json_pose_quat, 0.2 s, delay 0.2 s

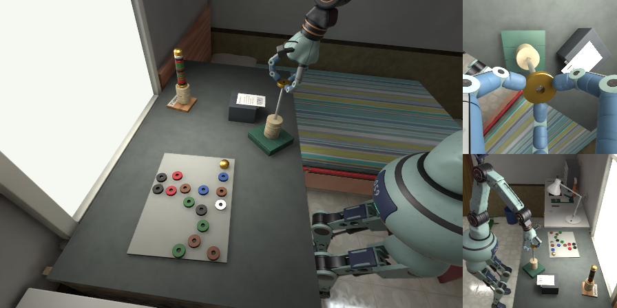R 414 -168 238, 22 -5 -97, 33 -94 12, 35, tips 0 -27 132, 22 12 133, -21 13 132. Base. Camera 445 460 573, 12 -66 -74, -97 -24 5
{"arm": {"position": [0.414, -0.168, 0.238], "rotation": [0.044, 0.978, 0.172, 0.106], "gripper": 0.035, "thumb": [0.000, -0.027, 0.132], "index": [0.022, 0.012, 0.133], "middle": [-0.021, 0.013, 0.132]}, "base": [0.000, 0.000, 0.000]}

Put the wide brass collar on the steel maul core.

{"arm": {"position": [0.415, -0.168, 0.199], "gripper": 0.020, "thumb": [0.000, -0.019, 0.129], "index": [0.009, 0.006, 0.125], "middle": [-0.010, 0.007, 0.127]}}
